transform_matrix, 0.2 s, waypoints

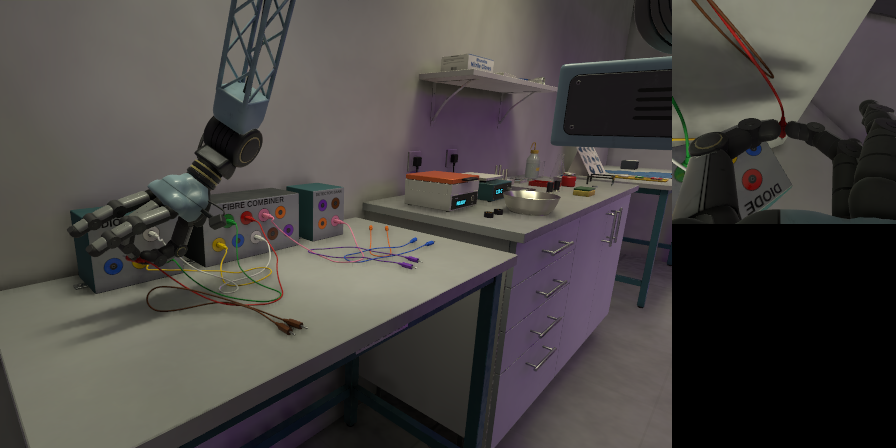R 777 407 95, 22 62 -75, -27 78 57, 4, tips 0 -16 158, 30 104 171, 0 12 161, -30 104 172. Camera 68 702 330, 62 -74 -24, -76 -65 2
matrix: -0.937 -0.268 0.225 0.777 -0.073 0.779 0.623 0.407 -0.342 0.567 -0.749 0.095; gripper: 0.004; thumb: 0.000 -0.016 0.158; index: 0.030 0.104 0.171; middle: 0.000 0.012 0.161; ring: -0.030 0.104 0.172

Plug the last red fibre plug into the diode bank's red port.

matrix: -0.941 -0.079 0.328 0.785 0.197 0.662 0.723 0.396 -0.274 0.745 -0.608 0.108; gripper: 0.000; thumb: 0.000 -0.005 0.152; index: 0.030 0.105 0.171; middle: 0.000 -0.007 0.149; ring: -0.030 0.106 0.170
